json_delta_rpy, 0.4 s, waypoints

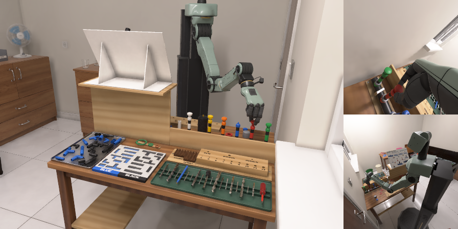R 778 115 162, 0 0 -100, 100 5 0, 11, tips 20 36 148, 21 77 150, 8 54 76, -14 52 67. Base. Camera 1927 -451 642, -93 13 -35, 13 99 2

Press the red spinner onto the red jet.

{"arm": {"position": {"x": -0.1, "y": 0.2, "z": -3.9}, "grip": 0.00, "thumb": {"thumb_x": 3.0, "thumb_y": 20.0, "thumb_z": -6.0}, "index": {"index_x": 4.0, "index_y": -20.0, "index_z": -7.0}, "middle": {"middle_x": 0.0, "middle_y": -0.8, "middle_z": 0.7}, "ring": {"ring_x": 0.0, "ring_y": -1.0, "ring_z": 1.0}}}
